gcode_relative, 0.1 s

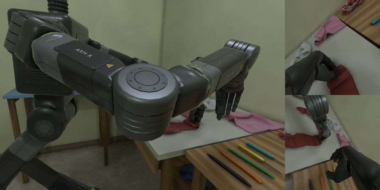R 570 -181 942, 0 0 -100, 53 85 0, 37, tips 15 21 124, 21 73 125, 4 73 125, -12 73 122, -28 75 109. L 589 22 816, -3 -1 -100, -96 -27 3, 1, tips 15 -39 125, 21 -55 126, 4 -54 125, -12 -50 122, -28 -50 109. Base. Camera 235 -663 1139, 13 96 -26, 99 -12 4

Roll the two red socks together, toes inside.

T1 G91 G1 X0.0 Y0.0 Z0.0 A0.0 B0.0 C0.0 S37.1
T2 G91 G1 X-0.9 Y-0.4 Z0.2 A0.0 B0.0 C0.0 S0.0
T2 M100 (thumb) -0.2 -2.1 0.2
T2 M100 (index) 0.1 1.9 -0.6
T2 M100 (middle) 0.0 1.6 0.1
